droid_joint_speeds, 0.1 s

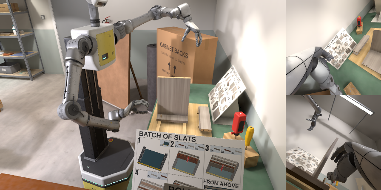R joints 10 44 -68 92 -112 -71 145, 473 -143 823, 93 30 -21, 20 6 98, 41, tips 14 22 134, 25 80 135, 6 79 135, -11 81 132. L joints 91 78 -74 111 89 -71 47, 651 289 1172, -17 0 -99, -97 17 17, 104, tips 9 10 133, 25 -112 135, 7 -113 136, -11 -114 132. Torso joints 859. Base. Camera 916 -1209 1509, -36 82 -45, 92 38 -3

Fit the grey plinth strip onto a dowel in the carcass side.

[0.00, 0.00, 0.00, 0.00, 0.00, 0.00, -0.01, 0.60, 0.000, 0.000, 0.000, 0.000, 0.000, 0.000, 0.000, 0.000, 0.000, 0.000, 0.000, 0.000, -0.01, 0.01, 0.00, 0.00, 0.00, 0.01, -0.01, 0.00, 0.000, 0.000, 0.000, 0.000, 0.000, 0.000, 0.000, 0.000, 0.000, 0.000, 0.000, 0.000, 0.000, 0.062, -0.282, -0.20]
